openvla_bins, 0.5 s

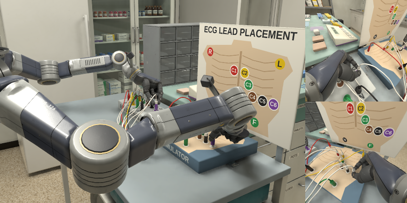R 179 100 809, -37 60 71, 78 -22 58, 0, tips 14 36 124, 16 57 126, 7 45 63, -10 43 56, -22 41 51. L 13 1 1119, 19 92 -35, -96 10 -25, 0, tips 16 -36 124, 16 -56 125, 6 -45 63, -10 -43 56, -22 -42 51. Base. Camera 422, -1 -95 -31

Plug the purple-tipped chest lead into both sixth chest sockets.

128 125 127 128 128 128 0 126 113 133 126 143 134 128 128 128 128 128 128 128 128 128 128 125 127 128 128 128 1 126 139 132 126 117 132 128 129 131 128 131 131 129 130 132 128 128 128
